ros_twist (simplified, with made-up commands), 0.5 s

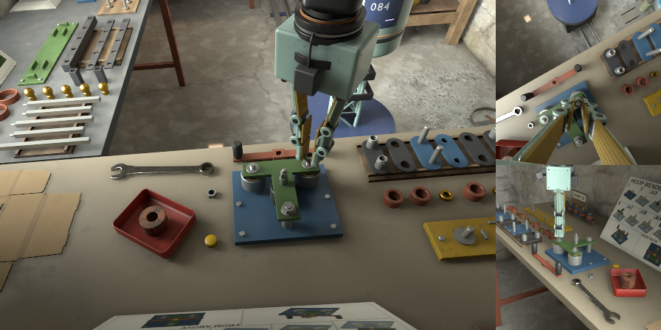R 760 -349 107, 0 0 -100, 59 80 0, 18. Camera 1179 -469 562, -65 0 -76, 6 100 -5

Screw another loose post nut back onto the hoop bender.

twist: {linear: {x: 0.000, y: 0.000, z: -0.014}, angular: {x: 0.00, y: 0.00, z: 0.00}}
gripper: {position: 0.000}
